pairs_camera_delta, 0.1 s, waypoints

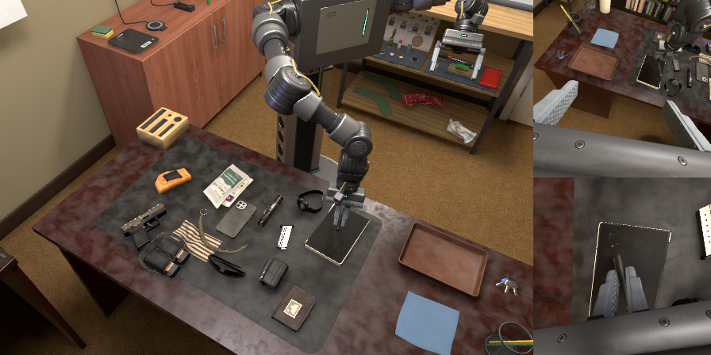R 227 135 1274, -8 86 50, -97 -19 16, 11. L 567 -321 1246, -29 96 -4, -92 -27 27, 110. Base. Camera 1890, 1 -67 -74

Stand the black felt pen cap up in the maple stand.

R: position x=-1 y=+0 z=+0 rotation rx=+0.7 ry=+0.7 rz=+0.0 grip=-11 | L: position x=+0 y=+0 z=+0 | base forward=+0 left=+0 turn_left=-1.7
